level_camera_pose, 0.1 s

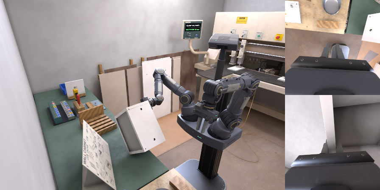R -53 648 1126, -81 1 -58, 39 74 -54, 18. L 293 543 723, -16 98 -12, -58 0 82, 20. Base. Camera 946, 0 43 90, 100 1 0
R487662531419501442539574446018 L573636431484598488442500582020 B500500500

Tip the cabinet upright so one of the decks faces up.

R480667541418500443545562436000
